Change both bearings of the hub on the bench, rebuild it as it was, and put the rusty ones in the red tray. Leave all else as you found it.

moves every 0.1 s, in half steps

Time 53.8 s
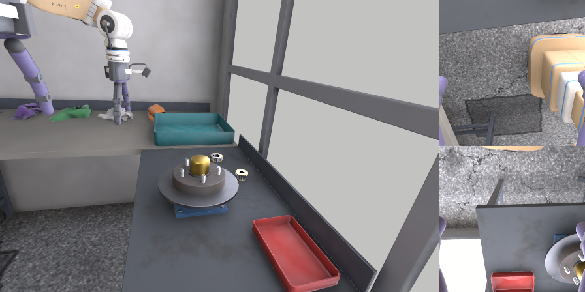C522 R436526321500600500481500598126t500426646i500574647e395472266 L430548415500600500519500402126t500575646i500426647e390476374

R497498497 L497498497
R497492497 L498492499
R497480497e503488503 L498480499e513496502
R497464497e501470504 L497462497e521486502
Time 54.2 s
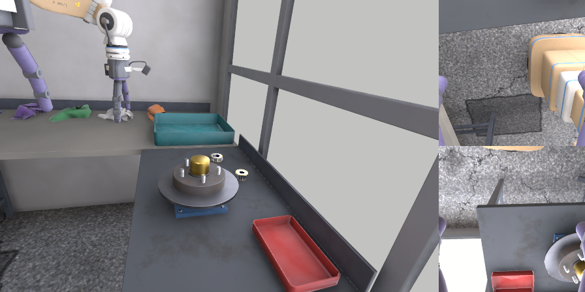C522 R436523321500600500481500598126t500426646i500574647e394471267 L430545416500600500519500402126t500575646i500426647e391475374

R497450497e501458504 L497448497e521474502
R497442497e502458506 L497440497e512466511
R497446497e504460505 L497446497e505462511
R499450498e504460505 L498450499e501460510
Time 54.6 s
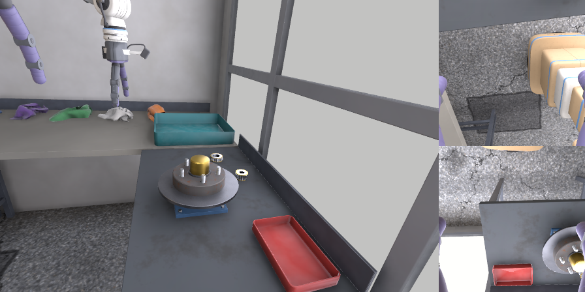C522 R436512321500600500481500598126t500426646i500574647e394462267 L430534415500600500519500402126t500575646i500426647e393468374

R499452498e503458503 L499452498e500458508
R499452496e503458503 L499452496e500456506
R499452496e503458503 L497452497e500456506
R499456496e503460503 L497456497e501458504
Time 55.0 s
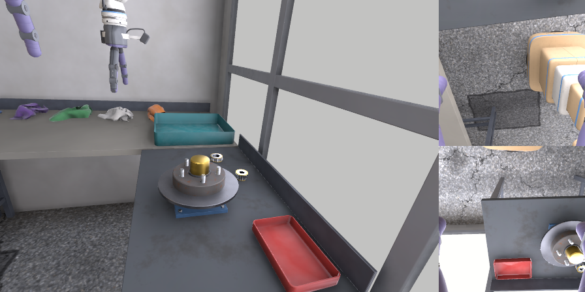C522 R436502321500600500481500598126t500426646i500574647e394453267 L430525415500600500519500402126t500575646i500426647e393459375

R497466497e502460501 L498466499e506462500
R497482497e504474501 L499480496e506478500
hold
hold
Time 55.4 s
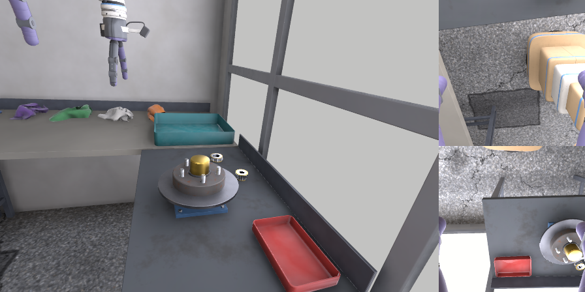C522 R436500321500600500481500598126t500426646i500574647e394447267 L430522415500600500519500402126t500575646i500426647e394453374

hold
hold
R497496497
B503503501
B509511502
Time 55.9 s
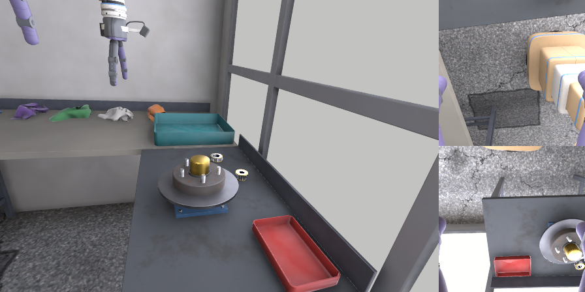C522 R436499321500600500481500598126t500426646i500574647e394447267 L430521415500600500519500402126t500575646i500426647e394453375

B517520503
B525530505
B532538507
B537544508
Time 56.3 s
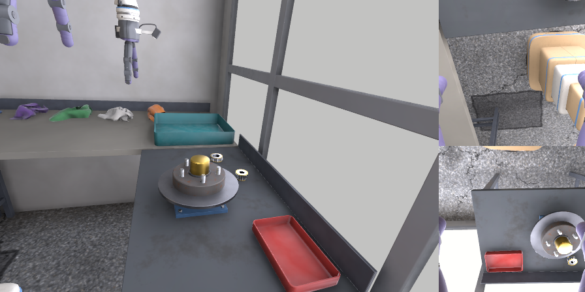C522 R443500335500600500480500598126t500426646i500574647e402447281 L436522429500600500521500402126t500575646i500426647e400454389

B540548508
B542551509
B542550509
B540547508
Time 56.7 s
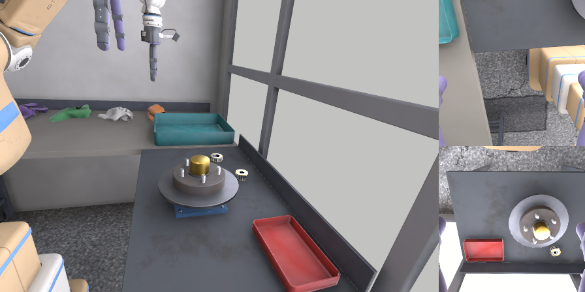C522 R455500361500600500477500597126t500426646i500574647e415447306 L446522456500600500523500403126t500575646i500426647e410453413

B536543507
L496494493 B531537507
B523527505
B516518503
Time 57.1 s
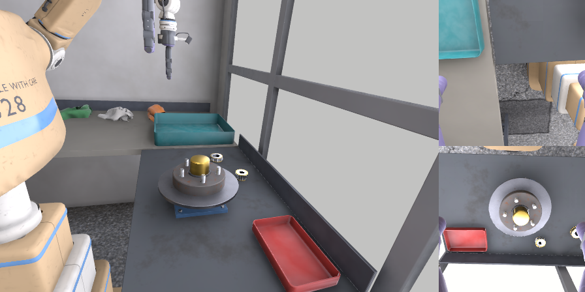C522 R464500381500600499475501597126t500426646i500574647e424446323 L453522475500600500525500403126t500575646i500426647e418453431

hold
B506503501
B512503500
B521506500
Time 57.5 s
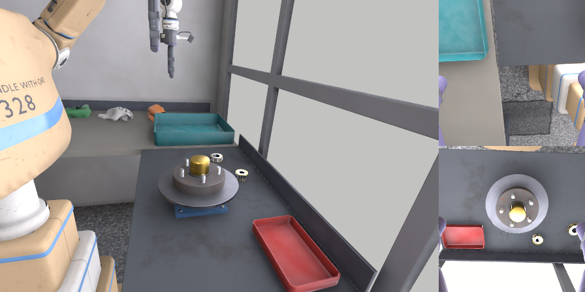C522 R466499383500600500475500597126t500426646i500574647e428446327 L454520477501600500525500403126t500575646i500426647e421453435

B529507500
B535508501
B538509500
B539510500
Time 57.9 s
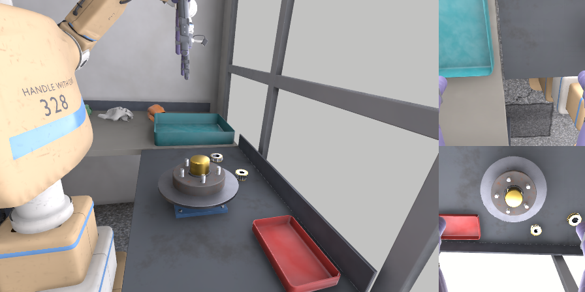C522 R480500391500600500475500597126t500426646i500574647e441447335 L468522485500600500525500403126t500575646i500426647e433454442

B537509500
B531508501
B524506500
B515504500
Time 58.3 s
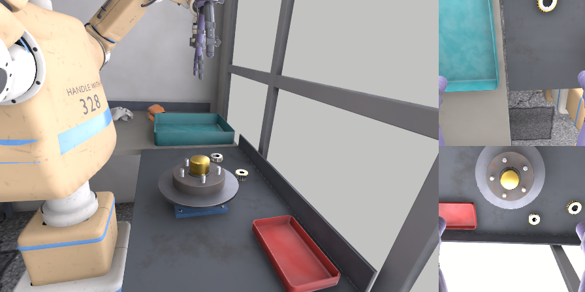C522 R491500397500600500475500597126t500426646i500574647e452447341 L480522492500600500525500403126t500575646i500426647e445453448

hold
hold
hold
hold
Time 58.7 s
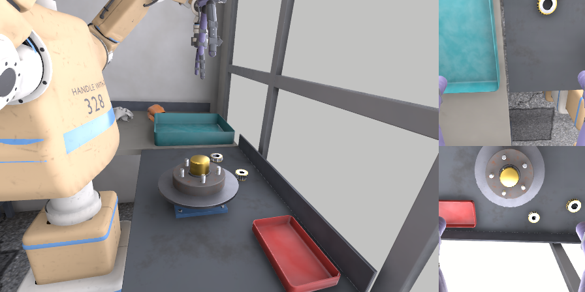C522 R492499397500600500475500597126t500426646i500574647e453446341 L480521492500600500525500403126t500575646i500426647e446453449

hold
hold
L497496497e485488504
R494496495 Le472478504
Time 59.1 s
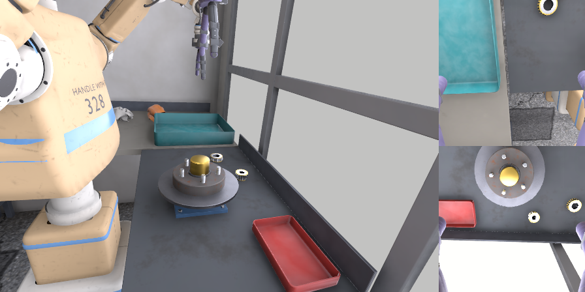C522 R492500398500600500475500597126t500426646i500574647e454447342 L481522492500600500525500403126t500575646i500426647e445453449

Le469476507
Rt500501500i500499500 Le473480506
R502504487500494500500t500512500i500488500 L499500490502492499500
R509514474498482501500 L503504480504480499500
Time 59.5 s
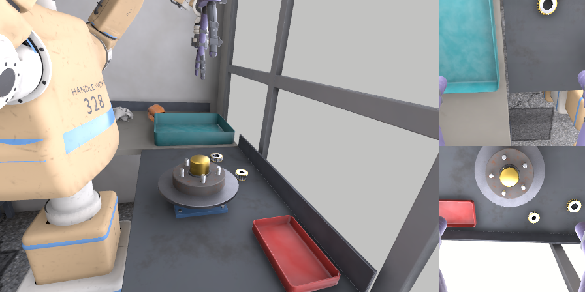C522 R492500397500600500474500596126t500429647i500571647e453446341 L480522492500600500527500404126t500575646i500426647e439448449

R519528453497466503500t500511499i500489499 L505512467505462496500
R528540431495454504500t500507499i500490499 L507518454507444496500
R535548419495442504500t500506500i500489500 L510524443507430496500
R535552413495436504500t500505500i500488500 L511526438507424496500
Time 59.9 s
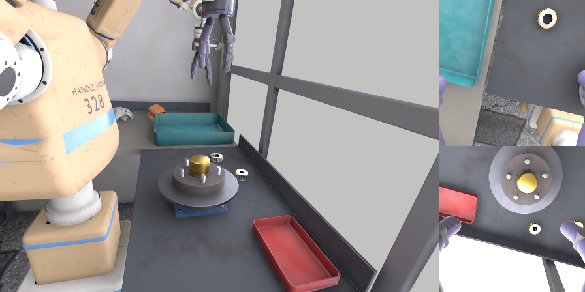C522 R498508385498600496446502584097t500442646i500556646e455444335 L482526484502600504559503420126t500575646i500426647e440448438

R536556410492434502500t500506500i500488500 L511528438509422495500e489500449
R538556410492434502500t500507500i500490500 L508522450507436496500e482492468
R526542432494450502500t500508500i500495500 L502508472503466497500e488494489
R511518466496474499500t500508500i500497500 Le498498501
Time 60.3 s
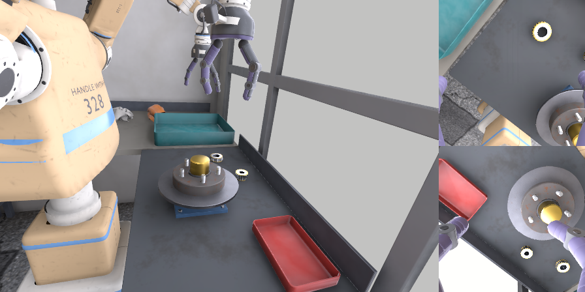C522 R505519368498600492415502553078t500450646i500544647e458443329 L484530474501600510588503452126t500575646i500426647e437448431

Rt500508500
Rt500504500i500485498 L496498501
R498498501t500501500i500499500
Rt500504500i500496500
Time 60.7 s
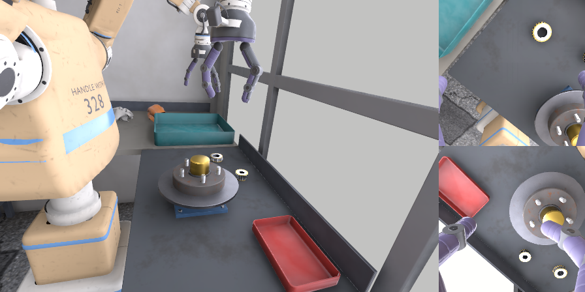C522 R505519367499600491414504550063t500456646i500536646e458443329 L484531475501600509588503452126t500575646i500426647e437448431

Rt500501500i500506501
L497494497
hold
Ri500502500
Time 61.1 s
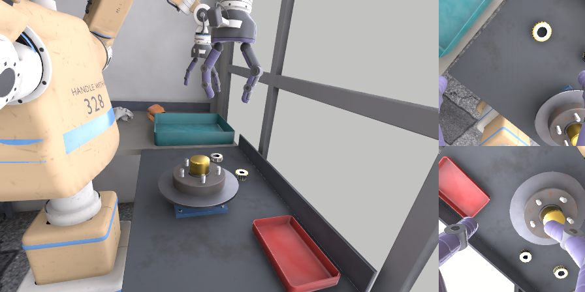C522 R506520367499600490414504550067t500458646i500541647e458443329 L484530474501600509588503452126t500575646i500426647e437447431

hold
hold
R500502492500496500500 L501502516506498500500
R502506485501490502500 L503506539513494500500e515508508
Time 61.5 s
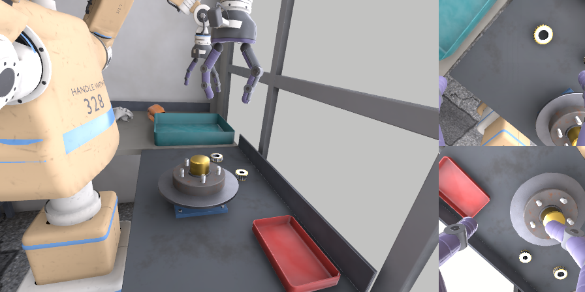C522 R506520367499600490413504549068t500457646i500542647e458443329 L485531477501599512588505453126t500575646i500426647e438448431

R508512477499484502500 L506508563520490503500e521512515
R512518471498478501500 L506508584526488505500e528518517
R515524464496472501500 L504506601533488507500e534524517
R516526456496468501500 L501502610538488508500e538528516
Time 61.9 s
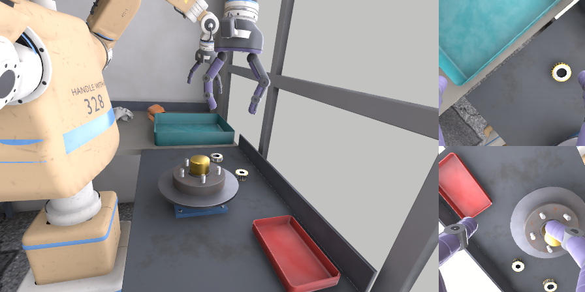C522 R509525360499599489406503533068t500457646i500542647e461443327 L486533495495595530591516462126t500575646i500426647e443451434

R519528451496464501500 L498496613542488509500e540532515
R520532448497462503500 L494488616545488510500e540536517
R520534448497460503500 L494480614547490511500e541540519
R520532448496462501500 L491472613550492513500e543544519
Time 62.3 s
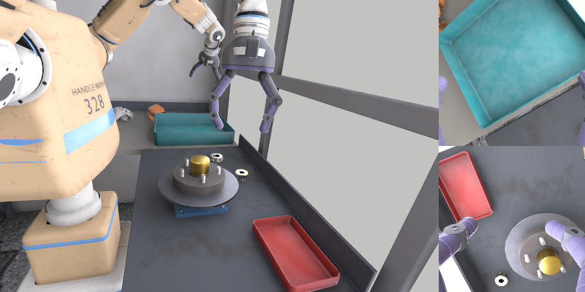C522 R514532350501599487400501506068t500457646i500542647e466445321 L485530520485582555592532477126t500575646i500426647e450457438

R518530449496462501500 L488462610553492516500e545550518
R518528453496464501500 L487450606555494517500e548560515
R515526460496468501500 L491440596558496521500e550574508
R511520466496476501500 L494428587561498522500
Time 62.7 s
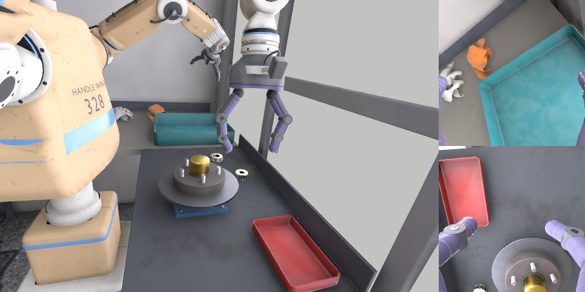C522 R517537342503599485401500485068t500457646i500542647e472447315 L483521539475558577588547494126t500575646i500426647e459468442

R507514475496482501500 L502420570561500522500
R504508484498488499500 L507414554561500524500
R502504491499494498500 L514410535561502524500e535586506
R499498496500498500500 L520410519561504524500e529582512
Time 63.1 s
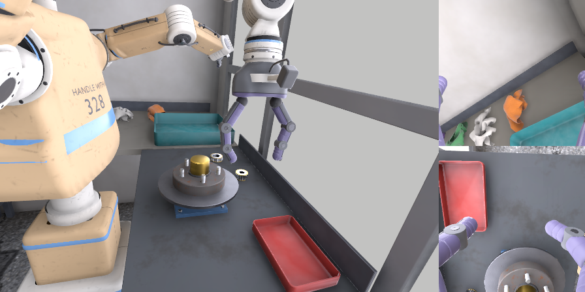C522 R519540338504599484403500475068t500457646i500542647e474448313 L485501552468513594579559519126t500575646i500426647e467484442

L524408505561504524500
L527412492559504524500
L530414475559506524500
L532418461561506524500
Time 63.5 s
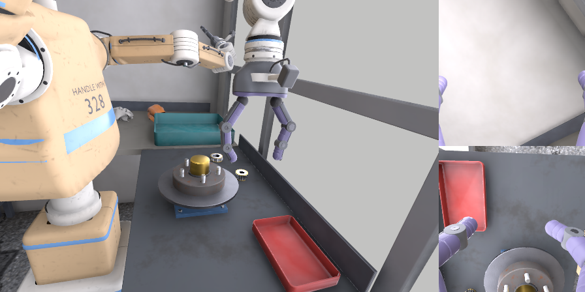C522 R519539338504599484403500475068t500457646i500542647e474448313 L491483550472470591570559541126t500575646i500426647e470499444

L534422446563506523500
L534430438561504522500
L533436426562506519500
L530444418562506519500e490570538
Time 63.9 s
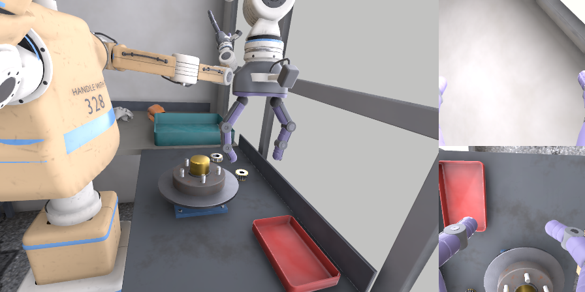C522 R519539338504599484403500475068t500457646i500542647e474448313 L499469537482432571564547561126t500575646i500426647e470514447

L526450411562506519500e486568539
L521456406564504519500e482564545
L516464406563504517500e477562550
L512472405563504517500e473562552
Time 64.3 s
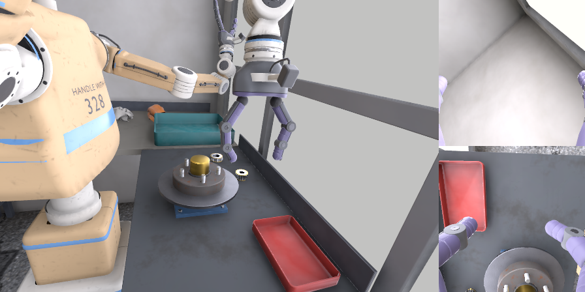C522 R519539338504599484403500475068t500457646i500542647e474448313 L504460518493407537561525575126t500575646i500426647e468526453

L507478408561504517500e470560553
R498498499 L500480408563504517500e464552563
L494484414563502515500e461538574
L492488417563502517500e457530581
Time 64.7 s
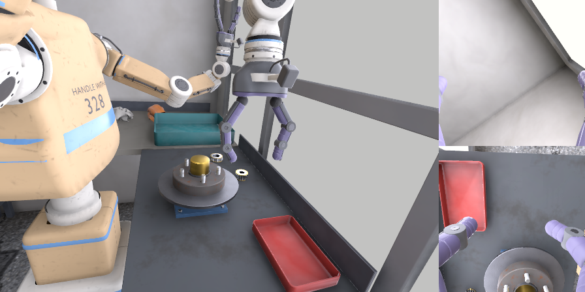C522 R519540338504599484403500475068t500457646i500542647e474448313 L505457499505400495561499579126t500575646i500426647e461537464

L491492426561500517500e454518586
L489494428563498517500e452502591
L488498439562496519500e448490594
L491500446560492520500e448476592
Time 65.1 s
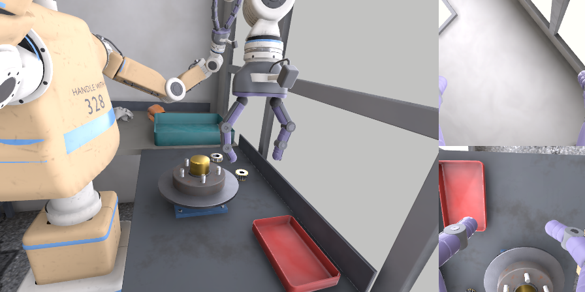C522 R519540338504599484403500475068t500457646i500542647e474448313 L504457485517412455562474574126t500575646i500426647e452539480

L490502453558490521500e447464589
L490504457559488522500e442454586
L489510462557488525500e442446579
L487518464557488525500e438438574
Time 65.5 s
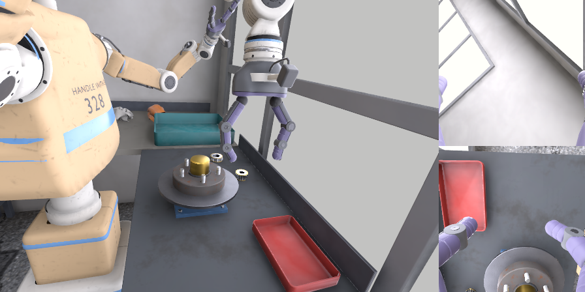C522 R519539338504599484403500475068t500457646i500542647e474448313 L503460476534441427562455565126t500575646i500426647e441531497

L487528468556488527500e436436567
L486536475555490530500e433428557
L484544480551488533500e432428553
L482554487548488536500e431430541
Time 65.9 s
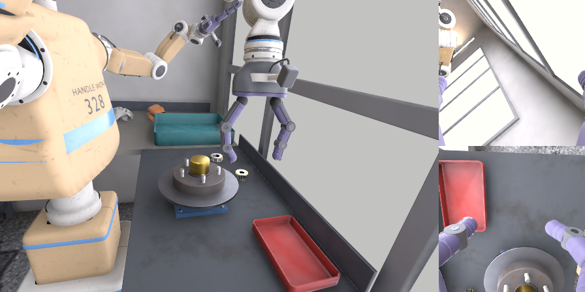C522 R519539338504599484403500475068t500457646i500542647e474448313 L501470472549480415568448552126t500575646i500426647e427518509

L479564492545488541500e432428532
L478576496544488543500e440430522
L481586491539490547500e460440512
L484596482535492550500e474448505
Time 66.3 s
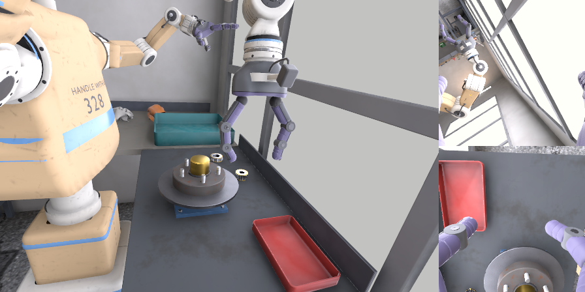C522 R519539338504599484403500475068t500457646i500542647e474448313 L498485472555516418578455544126t500575646i500426647e415506514

L490602465532498551500e499456498
L495602447529504550500e524460491
L497600432529508548500e541460484
L497592424530512545500e554458478
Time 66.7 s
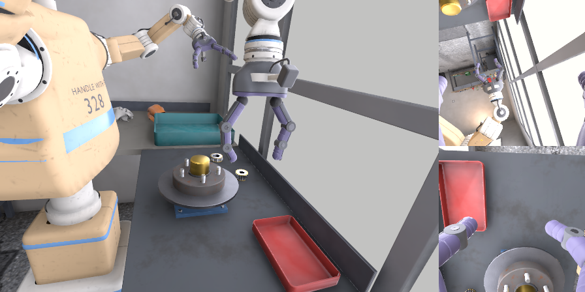C522 R519540338504599484403499475068t500457646i500542647e474448313 L496510461540553425592479534126t500575646i500426647e417497513

L492588421536514544500e565446466
L488584422541516542500e573436456
L484576438546512537500e570432446
L482572451551510533500e566424435
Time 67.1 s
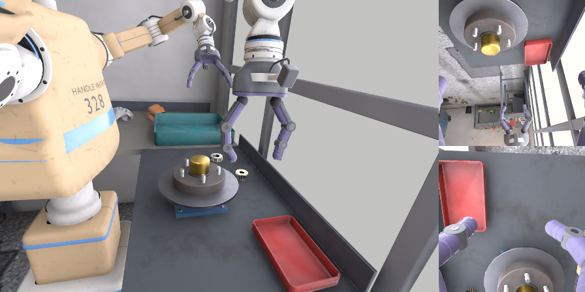C522 R519540338504599484403500475068t500457646i500542647e474448313 L493528448515581443598498521126t500575646i500426647e430486505

L481564470556508527500e557420425
L480552489559506522500e550416415
L482538509559502518500e538418410
L484526525560498514500e530422404
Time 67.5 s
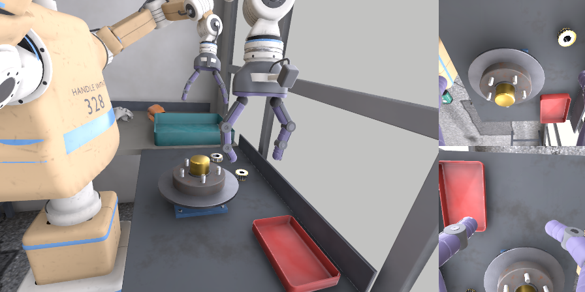C522 R519539338504599484403500475068t500457646i500542647e474448313 L490538448499598480598505519126t500575646i500426647e439469489

L488514537557494508500e521432406
L489504541552494506500e515446414
L492496536540494503500e511464432
L496492528530496502500e508476448
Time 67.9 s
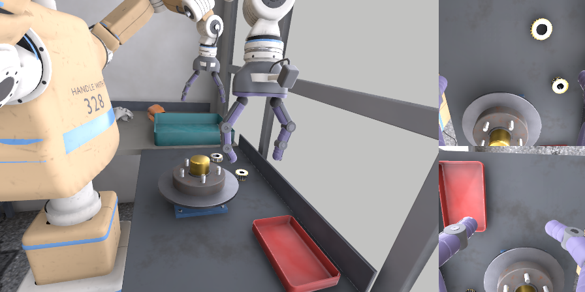C522 R519540338504599484403500475068t500457646i500542647e474448313 L488539457496599512597501524126t500575646i500426647e442457473

L496494516515498500500e504488470
L497496505
hold
hold
hold
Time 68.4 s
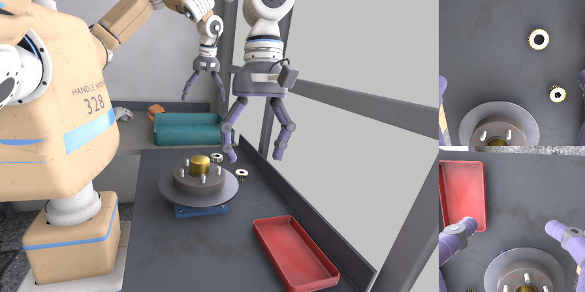C522 R519540338504599484403500475068t500457646i500542647e474448313 L488539459496599516597500525126t500575646i500426647e442456469

hold
R495496497
hold
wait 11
Re510506499
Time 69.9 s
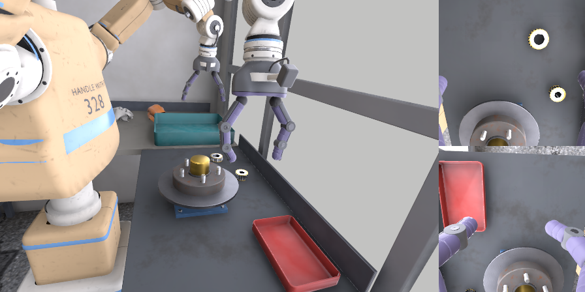C522 R519539338504599484403500475068t500457646i500542647e474448313 L488539459496599516597500525126t500575646i500426647e442456469

Re522514489
Re532522482
Re536528479
Re538532481
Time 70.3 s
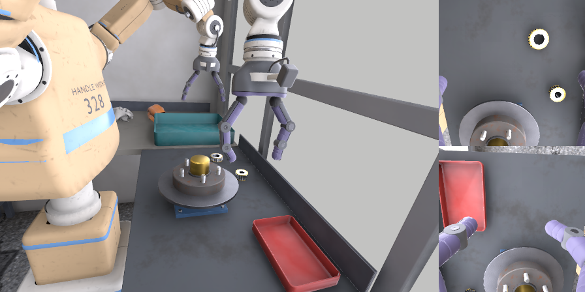C522 R519539338504599484403500475068t500457646i500542647e479451309 L488539459496599516597500525126t500575646i500426647e442456469

R495500506e534530488 L497502497t500491500i500510500
R489506518500500500500e524522503 L497514490t500488500i500512500
R479514535502500501500e514514519 L497532484496498499500t500489500i500511500
R469522557504500501500 L498552473491498498500t500492499i500511499
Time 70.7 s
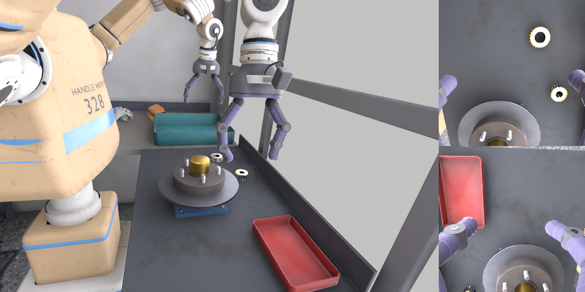C522 R517541342503599485403500475068t500457646i500542647e483455308 L488542457496599516597500525110t500563646i500437647e443457470

R461530574506498500500 L499568467488498495500t500493500i500511500
R456536584507498502500 L499580461486498496500t500494500i500511500
R455536588509500502500 L500580458486498496500t500494500i500512500
R453536589509500502500 L500576458486500496500t500493500i500512497
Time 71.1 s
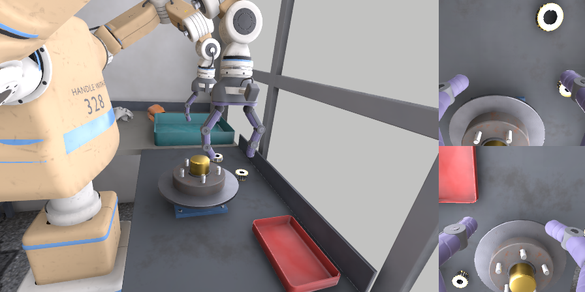C522 R509548359503599489403500475068t500457646i500542647e486459317 L489559449498600507596500527089t500556646i500450647e449466475

R454536586509500502500 L498566465489500497500t500493500i500512493
R454536586509500504500 L497548474493498498500t500492500i500513486
R455536588509498504500 L499530482495498497500t500492498i500504493
R454536586509498502500 Lt500492495i500503493
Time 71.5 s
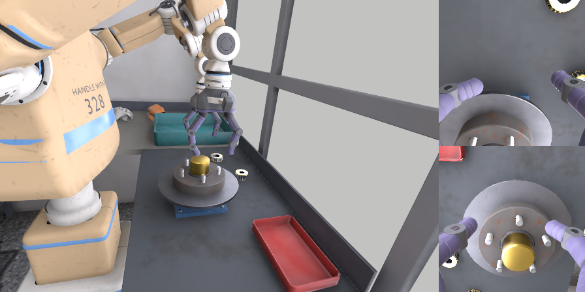C522 R500556377501600494403499474068t500457646i500542647e488466330 L489570443500600501596500527064t500546646i500466636e453474476

R455536582509500502500 Lt500492492i500502496
R459534574509500502500 Lt500491489
R467534560 L498498499t500496494
R480540537504498501500 Lt500498496i500500499
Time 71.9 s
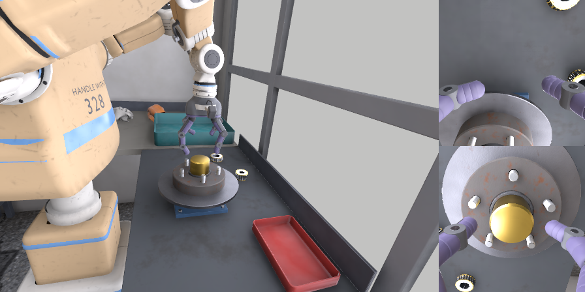C522 R492564393500600499404500474068t500457646i500542647e486473342 L489570443500600500596500527051t500535635i500468632e453474476

R489546520 Lt500499497
R495542506 Lt500497496
R496532499 Lt500496500i500504499
R497514497 Lt500501503i500500499
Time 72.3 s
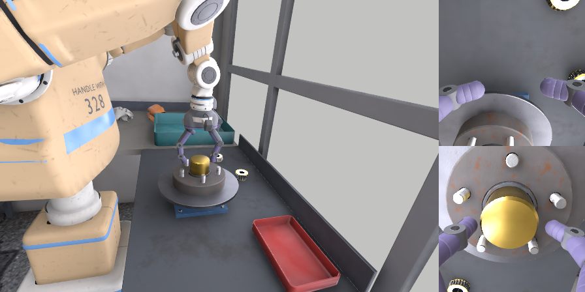C522 R490573396499600500404499473068t500457646i500542647e487479346 L489570443500600500596500527049t500533632i500468631e453474476

Lt500500499
R499498496 Li500498500
hold
R501498496t500505500i500495500
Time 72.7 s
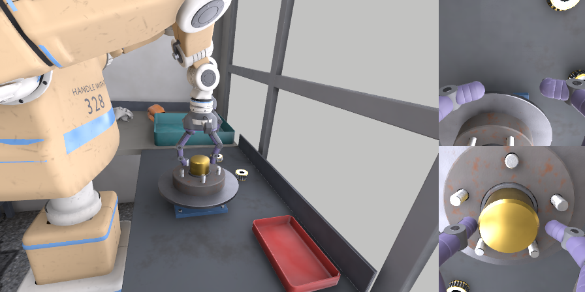C522 R490574396500600500404500473068t500457646i500542647e488479346 L489570443500600500596500527049t500533631i500468631e453474476

R503496495
R504496493t500505500i500495500
Rt500505500i500495500
Rt500505500i500495500
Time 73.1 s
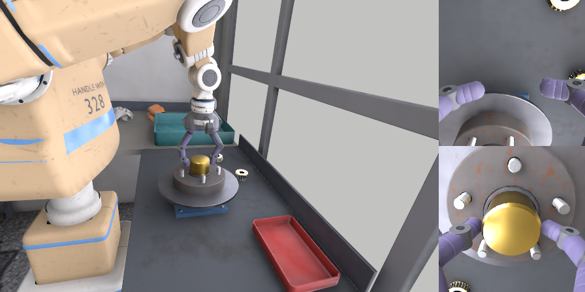C522 R491573395500600500404500473056t500464646i500536647e488479345 L489570443500600500596500527049t500533631i500468631e453474476

Rt500505500i500495500
R498498499t500503499i500495499
Rt500518496i500474493
Rt500532489i500455481
Rt500538484i500448473
hold
Rt500539484i500447473
R499494496t500538484i500447472
R499488496
